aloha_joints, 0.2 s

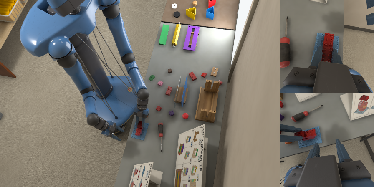R joints 34 -1 121 31 -89 -41, 493 -358 117, 66 17 -74, 25 -97 0, 50. L joints -35 24 76 27 -65 -40, 543 -214 59, 22 -65 -73, -95 -32 0, 30. Torso joints 616. Base. Camera 1080 -596 1779, -35 30 -89, 81 57 -13
[-0.604, 0.423, 1.319, 0.467, -1.137, -0.706, 0.32, 0.596, -0.026, 2.114, 0.535, -1.547, -0.711, 0.54, 0.616, 0.000, 0.000, 0.000]

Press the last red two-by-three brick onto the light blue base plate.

[-0.607, 0.428, 1.295, 0.470, -1.117, -0.713, 0.00, 0.596, -0.026, 2.115, 0.535, -1.547, -0.711, 0.54, 0.616, 0.000, 0.000, 0.000]
